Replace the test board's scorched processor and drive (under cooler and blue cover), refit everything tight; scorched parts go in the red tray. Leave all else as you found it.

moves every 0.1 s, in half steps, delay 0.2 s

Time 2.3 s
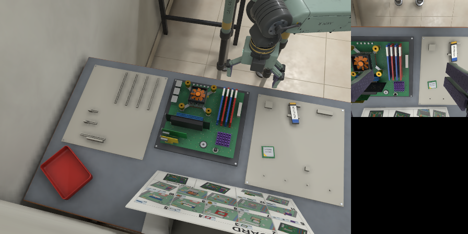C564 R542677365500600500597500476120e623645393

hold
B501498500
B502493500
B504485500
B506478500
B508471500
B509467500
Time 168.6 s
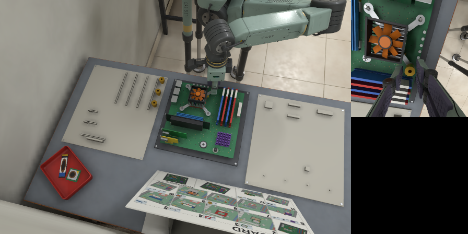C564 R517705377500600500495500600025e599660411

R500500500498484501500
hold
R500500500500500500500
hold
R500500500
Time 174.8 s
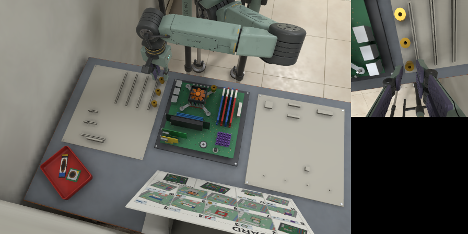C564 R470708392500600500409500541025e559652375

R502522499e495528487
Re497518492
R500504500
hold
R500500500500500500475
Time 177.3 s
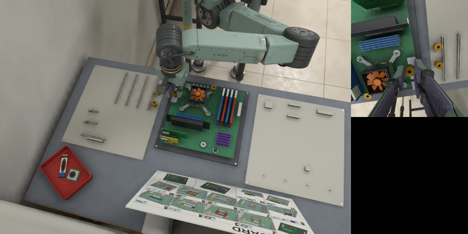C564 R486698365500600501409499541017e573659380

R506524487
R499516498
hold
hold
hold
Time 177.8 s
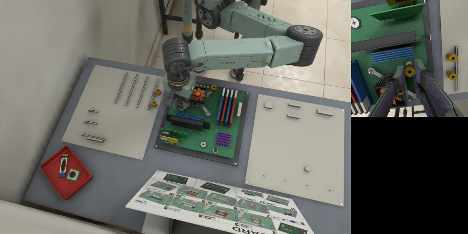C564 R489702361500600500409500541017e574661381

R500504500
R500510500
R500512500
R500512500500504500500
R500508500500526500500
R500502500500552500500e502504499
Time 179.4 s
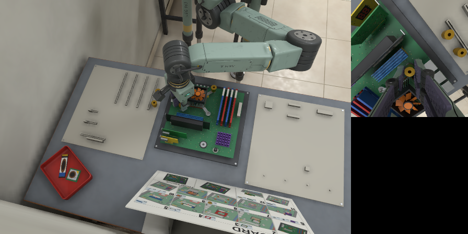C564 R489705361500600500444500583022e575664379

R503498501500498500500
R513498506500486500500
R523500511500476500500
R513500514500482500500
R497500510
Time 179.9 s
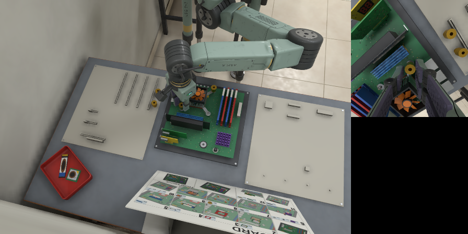C564 R491705362500600500437500577023e577664382

R473500490
R461500471
R473500471
R499500484
R528500507
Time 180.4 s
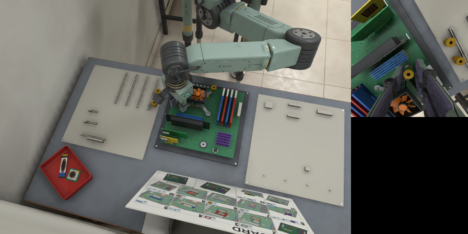C564 R486705359500600500435500576022e572662378

R539500529
R526500527
R501500516
R474500492
R461500471
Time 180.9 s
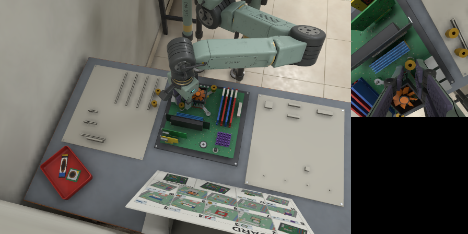C564 R491705363500600500434500576022e577663382

R475500470
R501500485
R526500508
R537500528
R526500527
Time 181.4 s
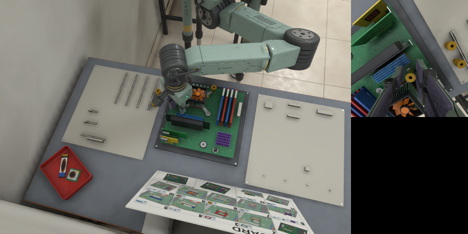C564 R489705360500600500435500576023e574662380

R504500518
R476500491
R462500471
R473500471
R501500485
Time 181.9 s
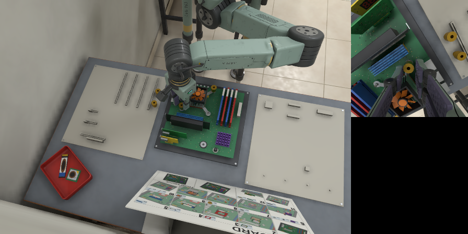C564 R487705360500600500434500576022e573662379

R528498507
R538500529
R527500529
R501500516
R474500492
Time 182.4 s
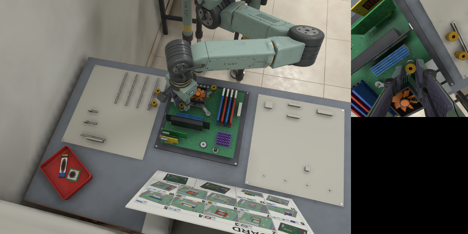C564 R491705363500600500435500576022e578662383

R462500471
R475500470
R499500484
R526500508
R539500529
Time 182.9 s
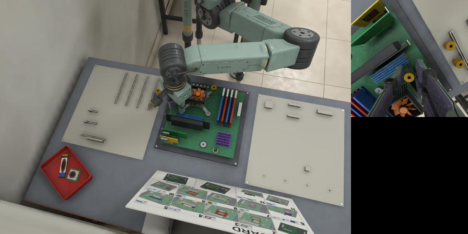C564 R486705358500600500435500576023e573661379

R527500529
R501500516
R474500492
R462500471
R475500470
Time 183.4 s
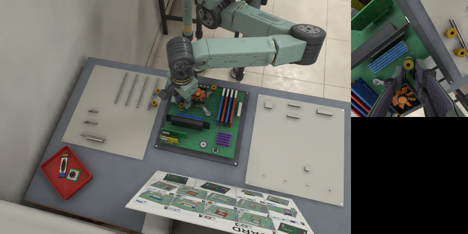C564 R489705362500600500434500575023e576661381

R501500483
R526498508e524514513
R539500529
R526500527
R501500516
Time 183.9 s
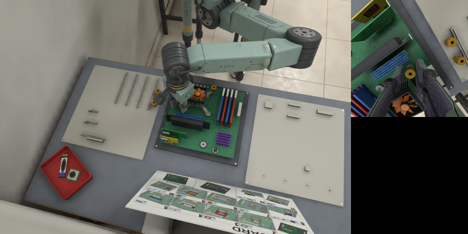C564 R491705362500600500435500576023e576663382

R474500492
R462500471
R475500470
R501500485
R526500508
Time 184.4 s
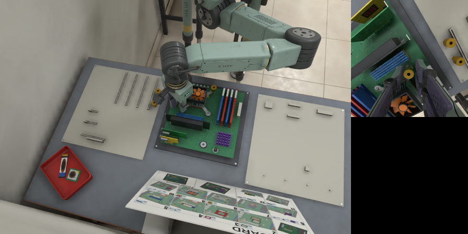C564 R486705359501600500435500576022e572662379

R538500529
R527500529
R501500516
R473500490
R462500471
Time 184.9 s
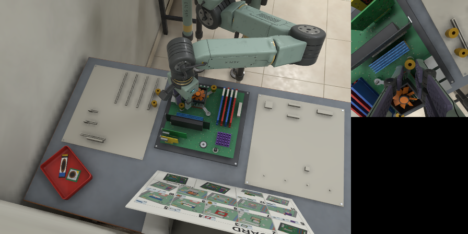C564 R491705363500600500435500576022e577662382

R476500472
R499500485
R526500508
R539500527
R527500529
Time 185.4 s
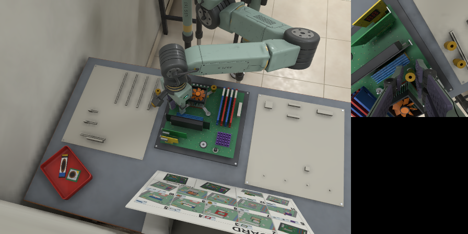C564 R489705360500600500435500576022e574662380

R501500516
R476500491
R462500471
R475500470
R501500485
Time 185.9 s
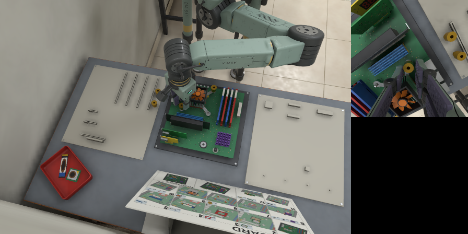C564 R486705359501600500435501576022e573661380

R526498508
R538500529
R527500529
R503500516
R488500496
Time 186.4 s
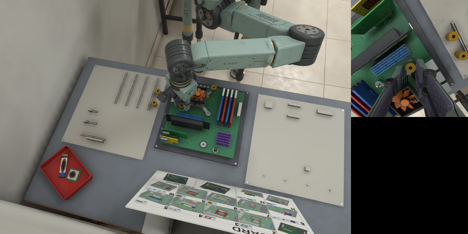C564 R491705363500600500435500576022e578662383

R485500482
R490500484
hold
hold
R498500501
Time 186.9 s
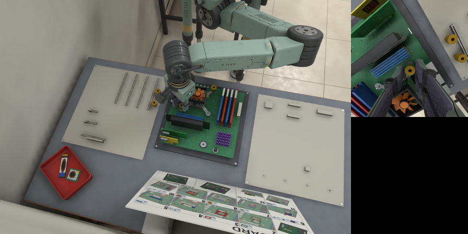C564 R489705361500600500435500576022e575661381

R500500500
R513500506
R523500511
R513500514
R495500510
R473500490
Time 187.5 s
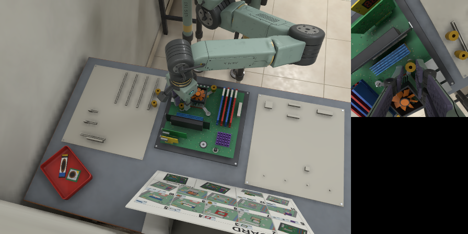C564 R491705363500600500435500576022e578662383

R462500471
R473500471
R499500485
R526500508
R539500527
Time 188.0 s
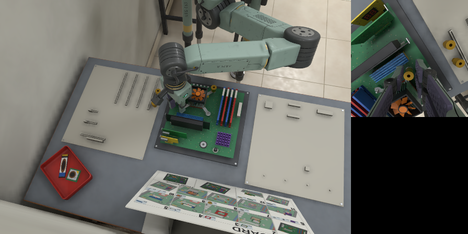C564 R486705359501600500435500576022e572661379

R526500527
R501500516
R476500491e476498481
R462500471e462500469
R475500470
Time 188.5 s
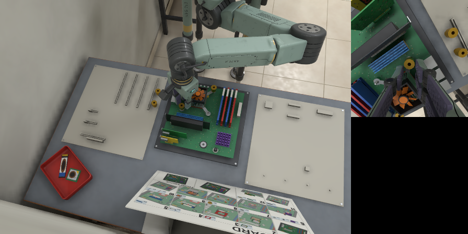C564 R490705363500600500435500576023e576661381

R499500484
R513500502
R517500518498498501500
R514502516500490500500
R506502506500478500500
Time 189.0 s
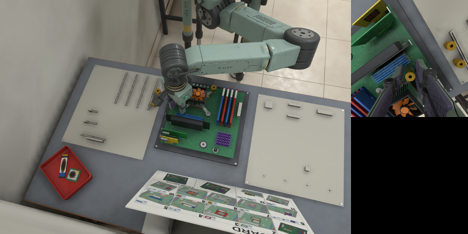C564 R488705360500600500434500575022e574662380

R500504500500454500500
R500504500500438500487
R500502500500458500500
R500500500500488500500
hold
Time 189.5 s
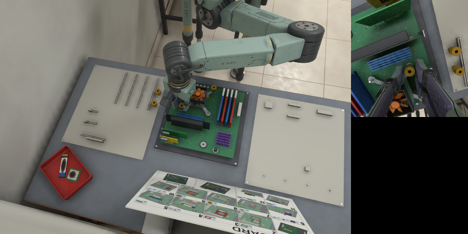C564 R489706361500600500411500546018e575657383

R500500500500512500500
R500500500500544500500
R500500500500574500500
R500500500500584500500
R500500500500582500500e498510494
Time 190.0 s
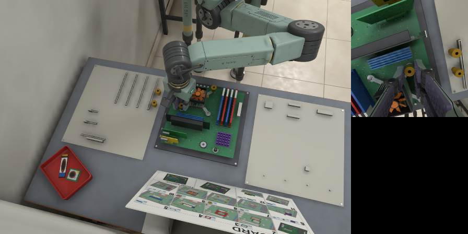C564 R489706361500600500424500565017e575661381

R500500500500562500500e501494502
R500500500500540500500
R500500500500522500500
hold
hold
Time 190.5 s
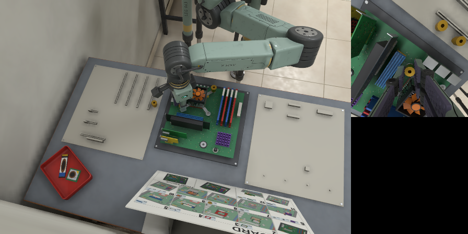C564 R489706361500600500469500595017e575663380

R502500499500502500510
R502500499500502500508
hold
R501500502
hold
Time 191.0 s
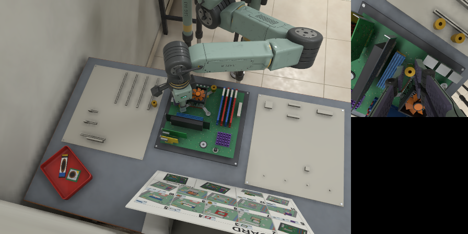C564 R489706360500600499470500595024e575663380

hold
R500484500
R496470501500490500500
R485470505500456500500
R471480508502420499500
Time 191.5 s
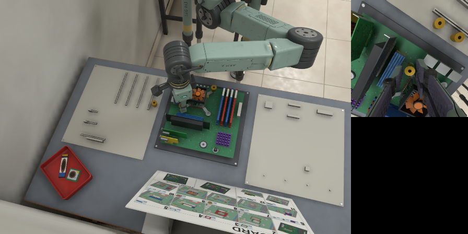C564 R488702361500600500468500595025e575661381

R463496510502400499500e473446507
R463508510500394500500e473472495
R463514510500394500500e474502479
R463514510500394500500e472514474
R463514510500394500500e471510476
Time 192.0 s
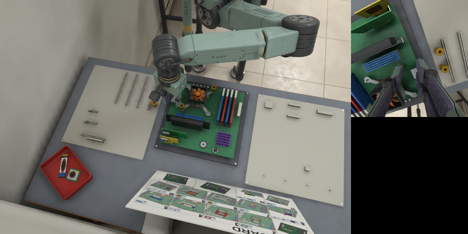C564 R479702364500600500406500535025e567652380

R462514513498392501500e471508478
R462514513498392501500e469506479
R463514510500394500500e470506481
R467512509501404502500e470512481
R469510508501414502500e475500488
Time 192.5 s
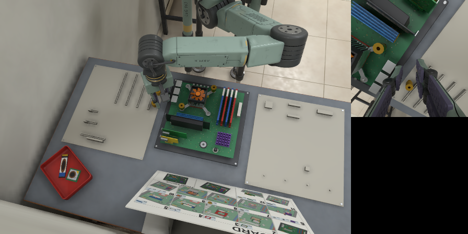C564 R469705367500600500420500440025e559654374

R479508507500440500500e482486498
R489504504500462500500
R494502502500482500500
hold
hold
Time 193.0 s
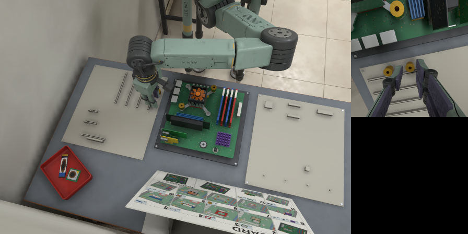C564 R464707368500600500459500409025e554652372

hold
R500512500
R500524500
R500526500
R500520500
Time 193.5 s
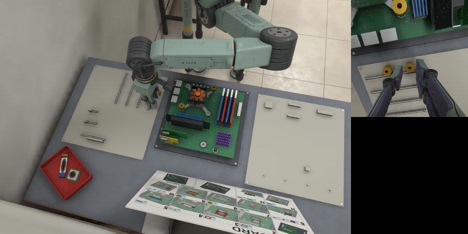C564 R464711368500600500459500409025e554653372

R500512500
hold
hold
R500500500500498500475
hold
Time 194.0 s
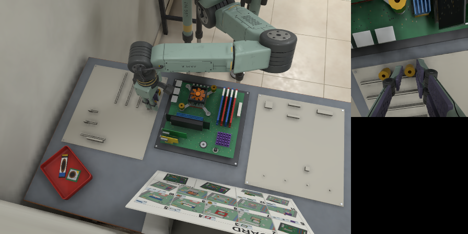C564 R464713368500600500459500409025e554654372

hold
hold
hold
hold
hold
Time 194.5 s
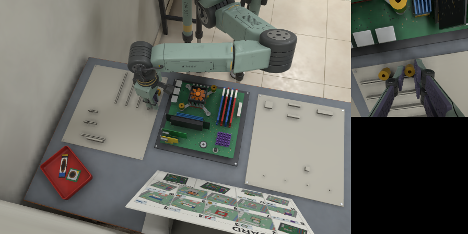C564 R464713368500600500460500408018e554654372

hold
hold
hold
R500484500
R502466499
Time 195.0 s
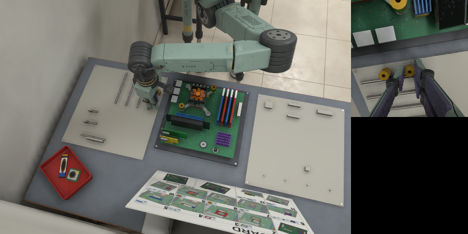C564 R464713368500600500460500408017e554654372

R506438498
R514422497e510478516
R543434490
R573462479
R591482475
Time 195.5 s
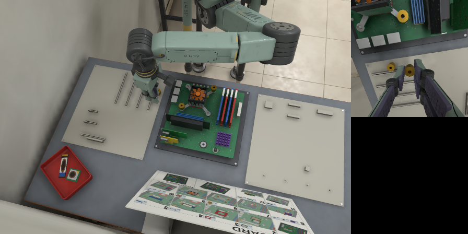C564 R471697366500600500460500408017e558649376

R597492473
R598496473e574530538
R600496472e571534541
R599496475
R593500477
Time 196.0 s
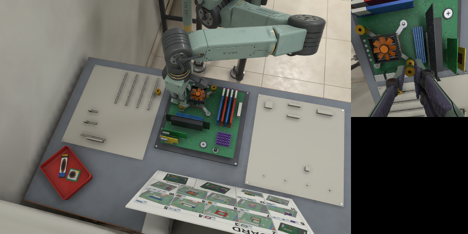C564 R495694360500600500460500408017e578655386

R571520480e543504546
R544540487e529498536
R521540495e517504519
R506528498e508508506
R502516499
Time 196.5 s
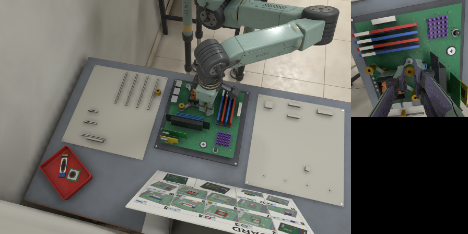C564 R511701355500600500460500408017e589659397

hold
hold
hold
R498504501
R498508501
R500512500
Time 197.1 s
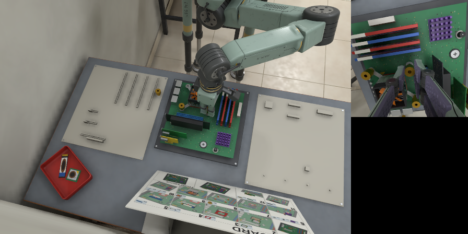C564 R511703355500600500460500408017e589659397

R500512500501506502500
R500508500501528502500
R500502500500552500500
R500502500500570500500e500500500
R500502500500574500500
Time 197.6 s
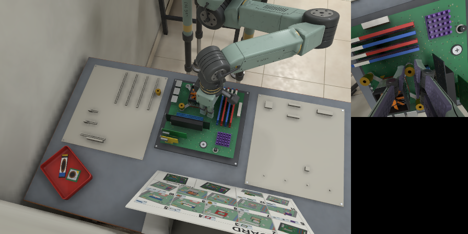C564 R511705355500600500442500418017e590663395

R500500500500548500500
R500500500500518500500
hold
hold
R500500500500500500510
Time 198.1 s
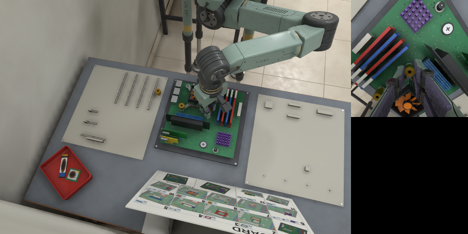C564 R511705355500600500417500444017e590663395

R500500500500500500505
hold
hold
R496500508500492500500
R490500520500480500500
R486500520500478500500
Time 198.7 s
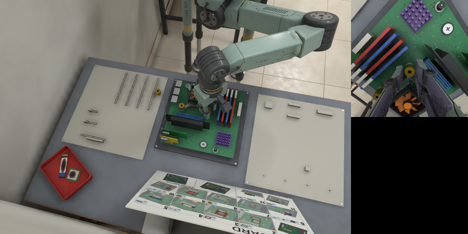C564 R511705355500600500417500444022e590663395

R485500505
R497500486
R518500466
R529500469
R525500485
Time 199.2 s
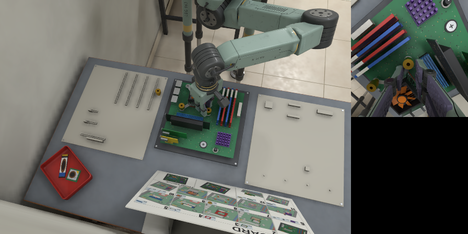C564 R510705355501600501424501435023e589661395

R505500513
R480498534
R471500533
R477500512
R496500489
